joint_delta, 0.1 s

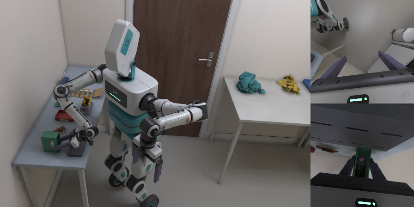R joints 85 5 -123 103 47 -113 151, 479 -159 44, 61 -62 -48, 71 70 0, 54. L joints 5 118 8 95 120 -99 8, 350 489 313, 0 0 -100, -1 100 0, 128. Torso joints 379. Base. Camera 903 1020 1262, -59 -54 -60, -72 69 7

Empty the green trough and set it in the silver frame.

R511527492499486525481492 B500500500
